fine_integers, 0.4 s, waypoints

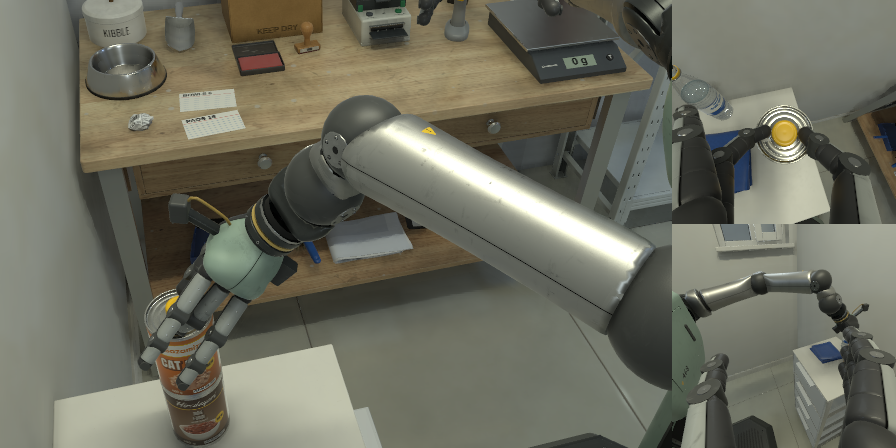R 345 -242 457, 34 92 -20, 94 -34 0, 126, tips 0 -75 145, 23 74 147, 0 74 147, -23 74 147. L 752 -57 238, 65 -19 -74, -30 -95 -2, 31, tips 0 26 145, 23 -95 135, 0 -23 146, -23 -94 136. Camera 730 506 846, -19 -71 -67, -97 25 1
34497,-24152,45650,-16290,-11428,-13380,12610,0,-7529,14510,2303,7361,14675,0,7361,14675,-2303,7361,14675,75242,-5683,23797,28121,-4478,10939,3055,0,2573,14490,2303,-9545,13538,0,-2252,14627,-2303,-9383,13636

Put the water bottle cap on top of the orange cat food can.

34507,-24172,45647,-16294,-11439,-13379,12610,0,-7528,14510,2303,7360,14675,0,7360,14675,-2303,7360,14675,75253,-5690,23822,28122,-4477,10946,3785,0,2973,14490,2303,-9945,13138,0,-2679,14604,-2303,-9889,13231
